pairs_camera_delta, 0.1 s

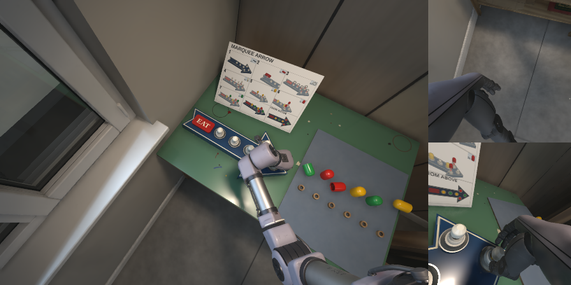R 265 82 874, -1 37 93, 98 -18 8, 34, tips 15 22 124, 23 71 125, 5 72 125, -11 40 66, -27 38 59. L -159 800 841, 30 90 30, 20 25 -95, 96, tips 15 12 123, 26 -105 124, 5 -106 125, -16 -106 122, -40 -102 103. Base. Camera 1733, 0 -36 -93

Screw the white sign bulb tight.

R: position x=+0 y=+2 z=-1 rotation rx=+0.5 ry=-9.8 rz=-25.2 thumb thumb_x=+1 thumb_y=-1 thumb_z=+0 index index_x=+0 index_y=+0 index_z=+0 middle middle_x=+0 middle_y=-1 middle_z=+0 ring ring_x=+0 ring_y=+0 ring_z=+0 little little_x=+0 little_y=+0 little_z=+0 | L: position x=+0 y=+0 z=+0 rotation rx=+0.0 ry=+0.0 rz=+0.2 thumb thumb_x=+0 thumb_y=+0 thumb_z=+0 index index_x=+0 index_y=+0 index_z=+0 middle middle_x=+0 middle_y=+0 middle_z=+0 | base forward=+0 left=+0 turn_left=+0.0
